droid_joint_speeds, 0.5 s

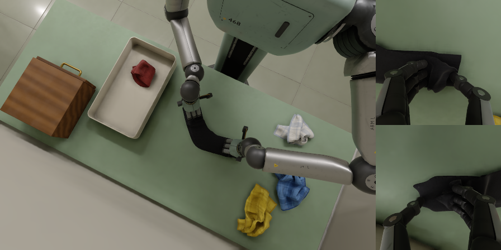R joints -14 16 -39 120 28 -98 -31, 303 -97 800, 2 3 -100, 70 71 4, 58, tips 0 -38 145, 23 36 146, 0 37 147, -23 37 146. L joints 72 39 -113 109 -60 -24 76, 390 179 800, 1 -2 -100, -17 98 -2, 46, tips 0 33 145, 23 -31 146, 0 -31 146, -23 -31 147. Torso joints 825. Base. Camera 508 -5 1783, -12 -6 -99, -46 89 0

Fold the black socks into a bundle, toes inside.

[0.02, -0.02, -0.01, -0.02, -0.01, -0.01, 0.01, 0.65, 0.000, 0.016, 0.000, 0.000, -0.015, 0.000, 0.000, -0.014, 0.000, 0.000, -0.015, 0.000, 0.00, 0.00, 0.00, 0.00, 0.00, 0.00, 0.00, 0.63, 0.000, 0.000, -0.002, 0.000, 0.000, 0.000, 0.000, 0.000, 0.000, 0.000, 0.000, 0.000, 0.000, 0.000, 0.000, 0.000]
